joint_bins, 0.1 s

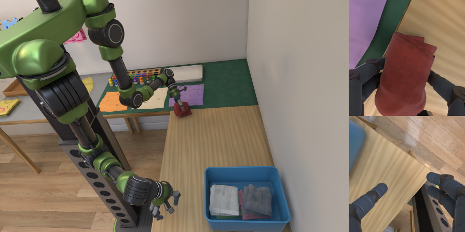R joints 41 -19 128 40 -99 110, 326 -338 187, 0 0 -100, -77 -64 0, 60, tips 0 -39 145, 12 38 147, -12 38 147. L joints 63 -5 90 46 -112 54, 310 432 54, 22 -13 -97, 37 -90 21, 41, tips 0 28 145, 12 -29 146, -12 -31 146. Torso joints 758. Base. Camera 542 -756 1062, -18 73 -66, 98 9 -17

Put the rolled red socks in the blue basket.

128 128 128 128 128 128 122 128 128 128 128 128 128 128 128 128 128 128 129 128 128 128 79 128 128 128 128 129 128 128 128 128 128 128 128 128
